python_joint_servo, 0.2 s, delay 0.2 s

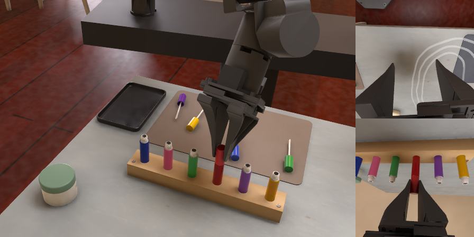R joints 33 60 44 49 120 46, 576 -32 86, 60 -21 -77, 34 94 0, 15. L joints 1 27 93 61 92 -1, 397 300 103, 0 4 -100, 3 100 4, 75. Camera 1019 -23 471, -79 -14 -60, -20 98 4
right.servo_j([0.580, 1.042, 0.774, 0.863, 2.099, 0.796])
right.gripper.move(0.015)
left.servo_j([0.021, 0.468, 1.618, 1.057, 1.609, -0.014])
left.gripper.move(0.075)

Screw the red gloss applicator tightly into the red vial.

right.servo_j([0.581, 1.054, 0.750, 0.886, 2.104, 0.808])
right.gripper.move(0.030)
